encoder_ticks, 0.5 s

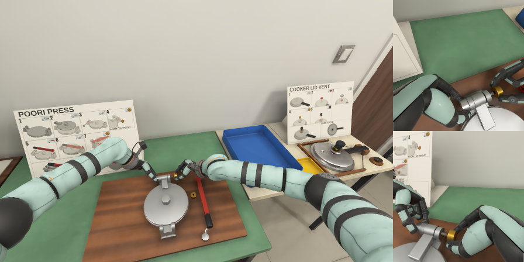R joints 52 43 -64 88 55 -32 94, 548 -51 44, -6 74 -67, 99 -6 -15, 7, tips 13 25 104, 13 52 105, 6 38 53. L joints 68 27 -65 53 116 -73 70, 552 32 44, -56 -57 -61, -75 2 66, 8, tips 13 -25 104, 14 -53 105, 6 -38 53. Torso joints 271. Base. Head -13 33. Camera 132 -21 610, 75 -19 -63, -23 -97 2
2634,2535,1320,3049,2676,1686,3121,7,13,25,104,13,52,105,6,38,53,2824,2357,1307,2650,3364,1220,2846,8,13,-25,104,14,-53,105,6,-38,53,271,0,0,2048,1896,2428

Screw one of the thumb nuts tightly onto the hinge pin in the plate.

2634,2520,1325,3045,2666,1675,3131,0,15,41,99,16,37,99,6,38,53,2824,2357,1307,2650,3364,1220,2846,0,15,-40,99,16,-38,99,6,-38,53,271,0,0,2048,1897,2428
